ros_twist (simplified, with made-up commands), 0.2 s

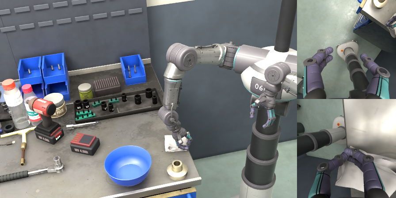R 283 -225 15, -20 34 -92, 65 -65 -38, 0, tips 0 -3 93, 8 2 95, -8 5 95. L 260 30 232, 23 -13 -97, -35 -94 5, 45, tips 0 29 96, 8 -27 97, -8 -28 97. Camera 1176 256 985, -66 -48 -58, -55 83 -7

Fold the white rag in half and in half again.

right_twist: {linear: {x: 0.005, y: -0.006, z: 0.002}, angular: {x: 0.35, y: 0.33, z: 0.00}}
right_gripper: {position: 0.000}
right_thumb: {thumb_x: 0.000, thumb_y: 0.000, thumb_z: 0.000}
right_index: {index_x: 0.000, index_y: 0.000, index_z: 0.000}
right_middle: {middle_x: 0.000, middle_y: 0.000, middle_z: 0.000}
left_twist: {linear: {x: 0.000, y: 0.000, z: 0.000}, angular: {x: 0.00, y: 0.00, z: 0.00}}
left_gripper: {position: 0.045}
left_thumb: {thumb_x: 0.000, thumb_y: 0.000, thumb_z: 0.000}
left_index: {index_x: 0.000, index_y: 0.000, index_z: 0.000}
left_middle: {middle_x: 0.000, middle_y: 0.000, middle_z: 0.000}
